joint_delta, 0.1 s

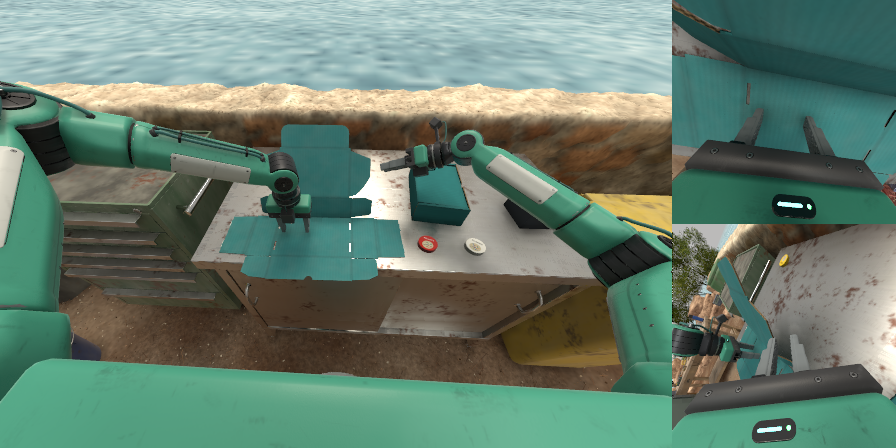R joints 67 43 -65 87 116 -49 -7, 706 -117 1044, 24 85 -46, 63 -50 -60, 19. L joints 105 33 -122 108 92 -63 73, 560 147 923, 6 0 -100, 3 -100 1, 60. Torso joints 649. Base. Head 3 49. Camera 135 3 1437, 65 3 -76, 5 -100 0

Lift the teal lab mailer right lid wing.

R549530428579384530674493 L481492506465533490463500 B500500500
